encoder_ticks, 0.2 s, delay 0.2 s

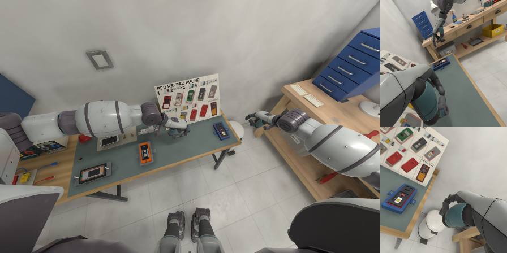R joints 17 66 -30 113 42 -49 32, 560 -386 96, -1 0 -100, 98 17 -1, 0, tips 44 96 117, 40 136 150, 7 50 80. L joints 67 53 -90 117 65 -40 3, 484 73 97, -9 -4 -100, -44 90 0, 0, tips 24 -45 133, 27 -70 136, 9 -54 88. Torso joints 560. Base. Head 2 56. Camera 111 2 758, 56 2 -83, 3 -100 0
2243,2801,1707,3336,2524,1492,2407,0,44,96,117,40,136,150,7,50,80,2810,2656,1025,3381,2783,1599,2082,0,24,-45,133,27,-70,136,9,-54,88,560,0,0,2048,2070,2685

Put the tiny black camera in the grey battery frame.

2243,2801,1707,3336,2523,1492,2407,0,44,96,117,40,135,150,7,50,80,2810,2646,1026,3374,2781,1596,2086,0,24,-46,132,27,-68,135,8,-54,88,560,0,0,2048,2069,2685
